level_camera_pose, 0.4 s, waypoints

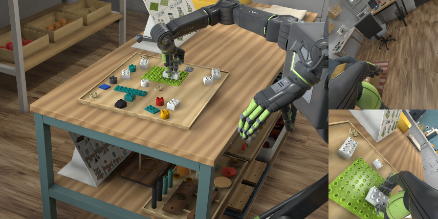R 67 869 1875, 13 99 -4, 35 -1 94, 26, tips 15 27 124, 23 68 125, 6 68 125, -10 43 56, -22 42 51. L 268 619 1040, 0 100 0, 98 0 19, 96, tips 15 12 123, 21 -106 124, 4 -106 125, -13 -107 122, -28 -104 102. Base. Camera 912, 2 49 87, 100 -4 0
R517717719513599496535499594026t500500500i500500500m500500500r500500500l500500500 L567655510500600500598500519096t500500500i500500500m500500500r500500500l500500500 B500500500

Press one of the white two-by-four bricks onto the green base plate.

R517718719512599496534500594011t503530489i498484495m500484494r500499500l501500501
